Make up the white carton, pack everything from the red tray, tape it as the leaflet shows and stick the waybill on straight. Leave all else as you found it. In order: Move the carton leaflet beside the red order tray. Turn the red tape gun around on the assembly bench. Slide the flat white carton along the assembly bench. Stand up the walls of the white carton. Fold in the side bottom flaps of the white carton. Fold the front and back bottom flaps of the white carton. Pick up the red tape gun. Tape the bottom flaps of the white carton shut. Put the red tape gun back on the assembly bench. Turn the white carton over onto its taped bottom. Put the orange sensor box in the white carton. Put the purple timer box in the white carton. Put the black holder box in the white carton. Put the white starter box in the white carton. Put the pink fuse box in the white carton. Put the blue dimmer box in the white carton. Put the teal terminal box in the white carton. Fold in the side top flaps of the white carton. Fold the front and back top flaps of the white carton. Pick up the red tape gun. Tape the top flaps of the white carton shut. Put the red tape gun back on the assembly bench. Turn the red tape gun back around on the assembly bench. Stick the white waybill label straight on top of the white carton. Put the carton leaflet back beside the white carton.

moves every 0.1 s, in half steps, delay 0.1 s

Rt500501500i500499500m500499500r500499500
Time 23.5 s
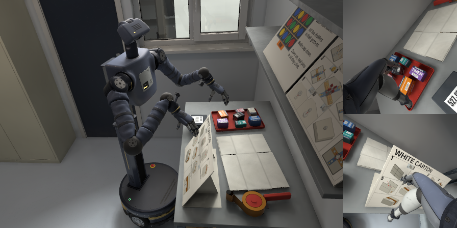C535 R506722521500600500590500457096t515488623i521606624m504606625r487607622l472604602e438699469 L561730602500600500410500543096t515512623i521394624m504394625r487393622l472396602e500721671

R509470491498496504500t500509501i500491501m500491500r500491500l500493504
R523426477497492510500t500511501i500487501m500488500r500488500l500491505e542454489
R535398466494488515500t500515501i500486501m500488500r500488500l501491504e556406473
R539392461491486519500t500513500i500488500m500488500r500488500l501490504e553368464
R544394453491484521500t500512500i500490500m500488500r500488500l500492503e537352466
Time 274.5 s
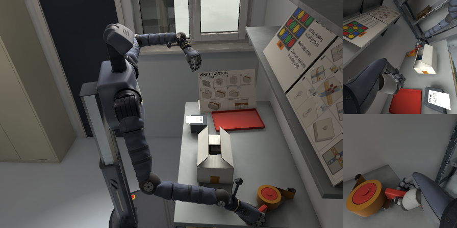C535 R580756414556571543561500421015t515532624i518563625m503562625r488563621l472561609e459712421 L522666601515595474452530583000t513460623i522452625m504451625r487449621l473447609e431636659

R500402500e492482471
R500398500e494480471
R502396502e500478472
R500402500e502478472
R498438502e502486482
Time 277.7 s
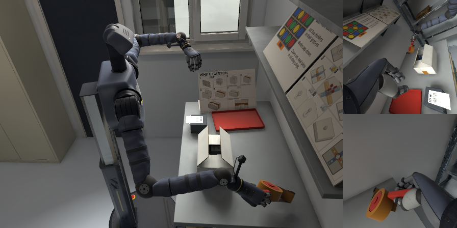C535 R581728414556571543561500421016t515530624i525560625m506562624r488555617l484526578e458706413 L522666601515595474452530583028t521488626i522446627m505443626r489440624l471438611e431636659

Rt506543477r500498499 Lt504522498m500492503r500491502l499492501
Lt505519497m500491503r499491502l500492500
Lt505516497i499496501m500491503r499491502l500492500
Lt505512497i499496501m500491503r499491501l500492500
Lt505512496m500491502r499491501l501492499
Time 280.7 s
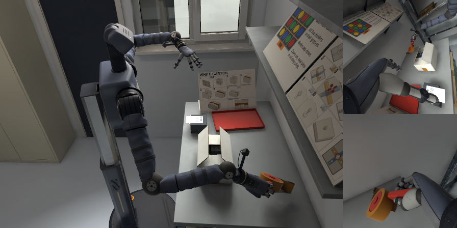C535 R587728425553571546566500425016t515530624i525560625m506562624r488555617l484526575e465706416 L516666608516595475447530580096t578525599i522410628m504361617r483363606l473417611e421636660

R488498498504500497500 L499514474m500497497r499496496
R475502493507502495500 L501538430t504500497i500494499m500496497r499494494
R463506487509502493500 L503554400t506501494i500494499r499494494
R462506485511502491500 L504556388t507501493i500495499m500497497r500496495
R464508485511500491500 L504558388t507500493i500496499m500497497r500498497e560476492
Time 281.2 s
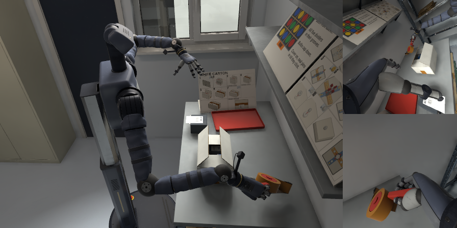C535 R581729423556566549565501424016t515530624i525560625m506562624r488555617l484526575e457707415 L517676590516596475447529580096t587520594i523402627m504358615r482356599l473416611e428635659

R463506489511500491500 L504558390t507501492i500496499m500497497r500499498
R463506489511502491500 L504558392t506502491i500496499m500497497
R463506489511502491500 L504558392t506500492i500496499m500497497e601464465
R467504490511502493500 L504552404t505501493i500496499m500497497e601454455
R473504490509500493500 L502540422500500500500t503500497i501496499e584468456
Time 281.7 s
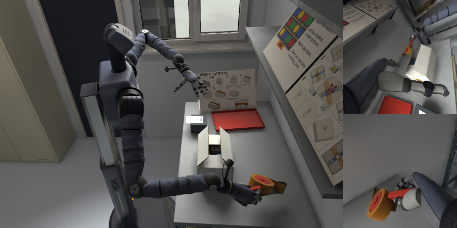C535 R571731420561558554564504423016t515530624i525560625m506562624r488555617l484526575e446708415 L518692560516596476447529580096t598518583i523396625m504360616r482355597l473416611e452625652

R479502493507500495500 L499534433t503499497i501496499m500496497e564512472
R477500493508500497500 L500534436t505500493i501496498e557560483
R467488490512500502500 L506542424t505501491
R458478482515498508500 L510552408498498498500t505500491i500496498m500497497
R451466475522496517500 L513560397498496498500t504501492i500494498m500497497
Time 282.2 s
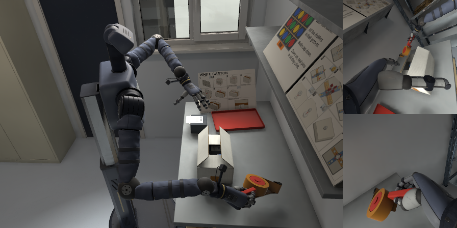C535 R564730417560555558564511424016t515530624i525560625m506562624r488555617l484526575e438704410 L519702541516596476447529580096t604515576i524391623m504356612r482355597l473416611e471640643

R448456469525494525500 L516562391i500494497m500497497
R446450469526494532500 L516562391498496498500i500495498m500497497
R445446471526492534500 L517562397499496496500t503498496i500497498m500497497
R449442473526492534500 L524562406499492496500t503498496i501496498m500497497
R453438474526492536500 L535562416497490496500t503498496i500497498m500497497
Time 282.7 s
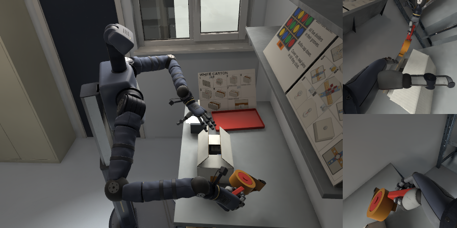C535 R549717410541555573560544433016t515531624i525561625m506562624r488555617l484526575e433685397 L524719513518595475444531577096t609513569i524385620m504351608r482355597l473416611e487667622

R459438475523494539500 L545562429495488495500t504498494i500496498m500497497
R465438475523494541500 L550560440497484496500t504498492m500497497
R469438478521494541500 L545558451497484496500t504500491i501496498m500497497
R471436478521494541500 L533556464497488496500t503501491i501497498m500497497l499497499e491556446
R472436480521494543500 L508554483499494496500t503499491i501497498m500497497l499497499e484544470
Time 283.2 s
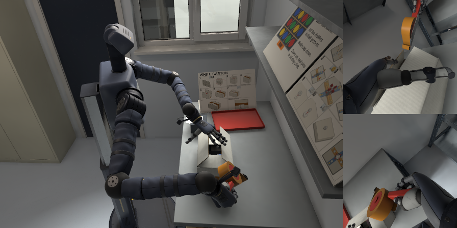C535 R539700403516550585538577448016t515531624i525561625m506562624r488555617l484526575e441672390 L536735497524594474436535568096t615505559i525381618m504346602r482355597l473413609e487686604

R476436481519496543500 L486550498t503500490i500497498m500497497l500496499e477540489
R478436483519496543500 L473548505t503498492m500497497l501496499e472540498
R480436483518496545500 L473548507t502498494m501498497l501496499e472536500
R480436485518496545500 L471554506t502498492i501497498m501498497l501496499e472536500
R482442496515496540500r500497499 L467564506t502499491i501497498m501500499l501496499e468540498
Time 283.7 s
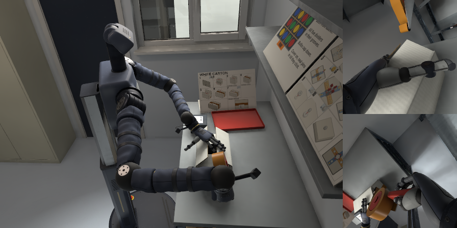C535 R533683400496539592505592461016t516531624i525561625m506562624r488555617l484526575e455657387 L530745496525593472436537567096t620502547i524379617m506340594r483355597l472408608e482694603

R492462543507498527500r501494497 L475564507i502497498m499504505r500500501l500496499e470538496
R506482596498500512500r501492495 L480574512t501498495i503497498m497506508r499502503l500496499e473534492
R512494623495500505500r501493495 L482586514t501497493i505497498m495505507r497502503e471534490
R515498617496500501500r500495497 L482596514t501497494i506497498m493505507r495504505l500496499e471534490
R513500572498500502500r500498499 L499566510t501499498i506497498m493505507r495504505l500496499e485520490
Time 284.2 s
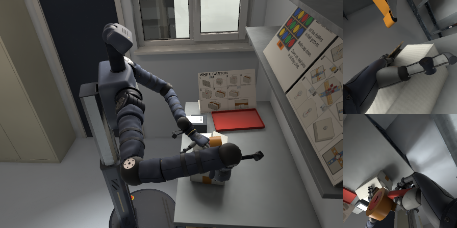C535 R533680422492542591498591458016t516531624i525561625m506562624r488550614l484526575e459653387 L527754497527592472436539566096t622498537i524367608m504341594r482350591l472407607e474703602

R509500523 Lt501499498i506498498m494506508r495506508l500496499e504498497
Lt500500497i506498497m496506508l500496499
Lt500502494i506498497m499506508r497506508l500496499
Li506498497m501506508r499506508l500496499
Li505498497m503506508r502505508l500496498
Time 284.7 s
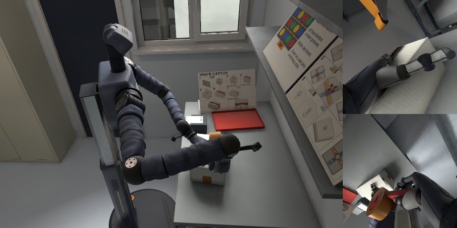C535 R533680425492542590497590457016t516531624i525561625m506562624r488549614l484526575e460652387 L527755497529591471438541567096t623496534i527367607m502340593r479348588l472404606e473704602

R506502499 Li504497497m505506508r503505508l500496498
R511502495 Li503496496m507506508r504505508l500496498
Li502495495m507506508r505505508
R506502499 Li500495495r505505508l499496498
Li499495495r504505508l499496498
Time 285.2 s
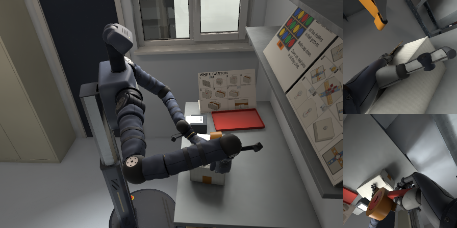C535 R534680425492542590497590457016t516531624i525561625m506562624r488549614l484526575e460652387 L527756497529591472437541566096t623496533i527365606m505339591r482346585l473405606e473704602

Li497494494m505506508r503505508
Li496494494m504506508r502505508
Li495494494r501505508l499495498
R506500501 Li494495494m503505507r500505508l499494498
Li494496496l499494498
